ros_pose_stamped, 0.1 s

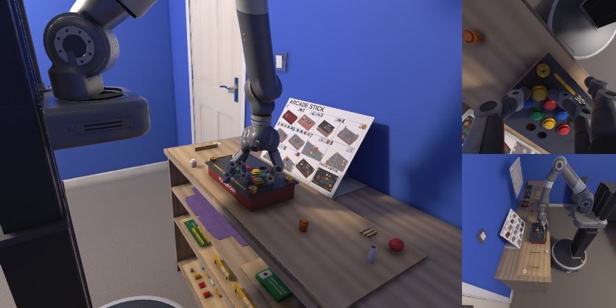R 477 -79 95, 0 0 -100, -63 77 0, 33, tips 0 -29 176, 30 95 176, 0 27 178, -30 97 176. Base. Camera -5 -688 477, 49 79 -36, 85 -53 1
pose: {position: {x: 0.4769, y: -0.0785, z: 0.0946}, orientation: {x: 0.337, y: -0.941, z: -0.001, w: 0.001}}
gripper: {position: 0.0327}
thumb: {thumb_x: 0.0000, thumb_y: -0.0288, thumb_z: 0.1759}
index: {index_x: 0.0303, index_y: 0.0949, index_z: 0.1762}
middle: {middle_x: 0.0000, middle_y: 0.0272, middle_z: 0.1782}
ring: {ring_x: -0.0303, ring_y: 0.0971, ring_z: 0.1757}
base: {forward: 0.0000, left: 0.0000, turn_left: 0.000}

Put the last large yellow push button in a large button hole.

pose: {position: {x: 0.4770, y: -0.0785, z: 0.0987}, orientation: {x: 0.339, y: -0.941, z: -0.001, w: 0.001}}
gripper: {position: 0.0372}
thumb: {thumb_x: 0.0000, thumb_y: -0.0319, thumb_z: 0.1759}
index: {index_x: 0.0303, index_y: 0.0988, index_z: 0.1743}
middle: {middle_x: 0.0000, middle_y: 0.0293, middle_z: 0.1783}
ring: {ring_x: -0.0303, ring_y: 0.1009, ring_z: 0.1738}
base: {forward: 0.0001, left: 0.0000, turn_left: 0.000}
